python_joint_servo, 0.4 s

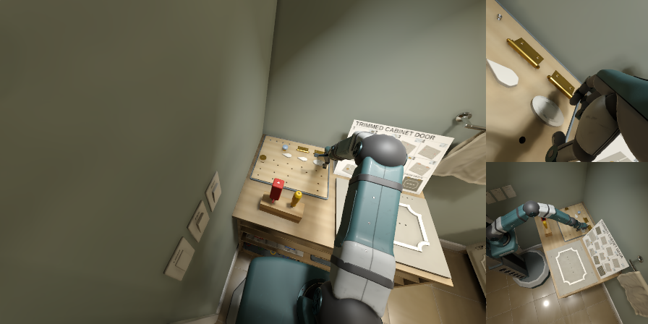R joints 6 59 81 3 -3, 737 -56 56, -1 -3 -100, 100 -6 -1, 30, tips 16 16 108, 16 79 108, 6 43 74. Torso joints 691. Base. Camera 13 195 837, 60 17 -78, 28 -96 0
arm.servo_j([0.103, 1.038, 1.411, 0.052, -0.052])
arm.gripper.move(0.030)
arm.move_thumb(0.016, 0.016, 0.108)
arm.move_index(0.016, 0.079, 0.108)
arm.move_middle(0.006, 0.043, 0.074)
torso.move(0.691)
base.move(0.000, 0.000, 0.000)

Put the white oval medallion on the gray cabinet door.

arm.servo_j([0.081, 1.096, 1.309, 0.093, -0.062])
arm.gripper.move(0.031)
arm.move_thumb(0.016, 0.015, 0.108)
arm.move_middle(0.006, 0.044, 0.073)
